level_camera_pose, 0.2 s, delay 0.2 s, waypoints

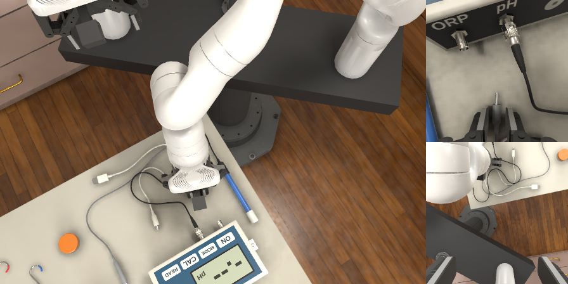R -165 515 337, 7 100 -4, -95 6 -31, 85. L -41 851 161, 6 96 -29, -98 0 -21, 20. Camera 880, -1 95 30, 100 1 0
R459629334507600496405506469085 L490713290506596471402500479020

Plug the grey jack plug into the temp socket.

L490713290506596471402500479000
